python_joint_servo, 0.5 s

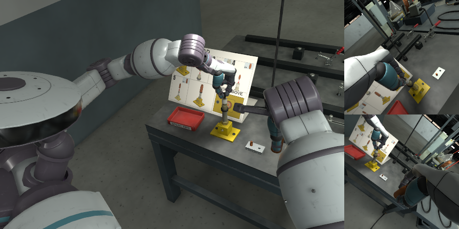R joints 118 65 -60 124 -100 80 -148, 663 -224 300, 0 0 -100, 90 44 0, 20, tips 22 38 153, 30 81 155, 6 75 155. L joints 113 42 -64 111 54 -89 57, 790 112 221, -1 -1 -100, -100 6 1, 0, tips 20 -47 153, 24 -70 155, 9 -55 79. Torso joints 270. Camera 199 -498 849, 38 67 -64, 80 -59 -14
right.servo_j([2.060, 1.130, -1.039, 2.165, -1.749, 1.389, -2.582])
right.gripper.move(0.020)
right.move_thumb(0.022, 0.038, 0.153)
right.move_index(0.030, 0.081, 0.155)
right.move_middle(0.006, 0.075, 0.155)
left.servo_j([1.969, 0.734, -1.117, 1.930, 0.949, -1.560, 0.991])
left.gripper.move(0.000)
left.move_thumb(0.020, -0.047, 0.153)
left.move_index(0.024, -0.070, 0.155)
left.move_middle(0.009, -0.055, 0.079)
torso.move(0.270)

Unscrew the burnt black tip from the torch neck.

right.servo_j([2.060, 1.131, -1.039, 2.166, -1.749, 1.389, -2.580])
right.gripper.move(0.004)
right.move_thumb(0.024, 0.050, 0.150)
right.move_index(0.029, 0.071, 0.152)
right.move_middle(0.006, 0.074, 0.154)
left.servo_j([2.077, 0.590, -1.259, 1.861, 0.868, -1.985, 1.691])
left.move_thumb(0.020, -0.046, 0.153)
left.move_index(0.024, -0.071, 0.155)
